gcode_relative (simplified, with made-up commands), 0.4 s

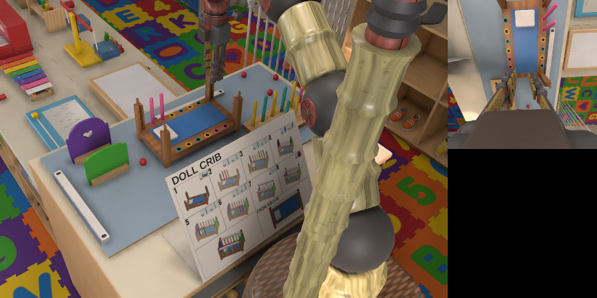R 754 -163 244, 1 0 -100, 100 10 1, 30. Base. Camera -199 460 1037, 58 -42 -70, -54 -84 5

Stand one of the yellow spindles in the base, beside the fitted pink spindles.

G91 G1 X-48.0 Y-81.3 Z-15.5
